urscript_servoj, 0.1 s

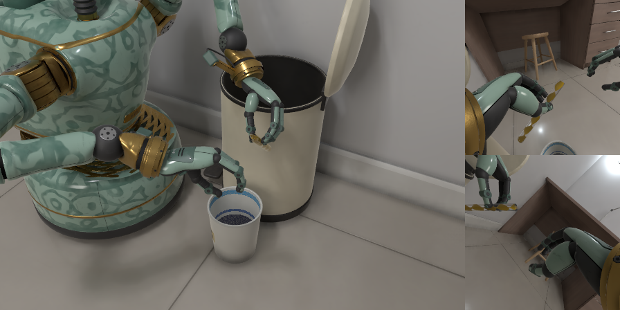R joints 108 73 68 129 24 33 -104, 458 -158 350, 52 24 -82, 76 30 57, 30, tips 13 18 104, 18 61 105, 3 60 106. L joints 146 5 27 116 -4 21 28, 444 -16 351, 12 -62 -77, -99 -4 -12, 9, tips 13 -30 104, 17 -53 104, 4 -51 105. Torso joints 8. Camera 710 -597 839, -37 67 -64, 88 48 0
servoj([1.8918, 1.2703, 1.1857, 2.2497, 0.4183, 0.5810, -1.8192]) # right
rq_move(159) # right
set_thumb([0.013, 0.018, 0.104]) # right
set_index([0.018, 0.061, 0.105]) # right
set_middle([0.003, 0.060, 0.106]) # right
servoj([2.5471, 0.0883, 0.4665, 2.0327, -0.0622, 0.3588, 0.4959]) # left
rq_move(226) # left
set_thumb([0.013, -0.030, 0.104]) # left
set_index([0.017, -0.053, 0.104]) # left
set_middle([0.004, -0.051, 0.105]) # left
set_torso([0.008])

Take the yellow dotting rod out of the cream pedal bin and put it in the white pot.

servoj([1.8913, 1.2703, 1.1858, 2.2496, 0.4174, 0.5806, -1.8187]) # right
rq_move(160) # right
set_thumb([0.013, 0.017, 0.104]) # right
set_index([0.018, 0.060, 0.105]) # right
servoj([2.4968, -0.0286, 0.4710, 2.1019, 0.0904, 0.5669, 0.5699]) # left
rq_move(255) # left
set_thumb([0.012, -0.039, 0.101]) # left
set_index([0.017, -0.051, 0.103]) # left
set_middle([0.004, -0.044, 0.102]) # left
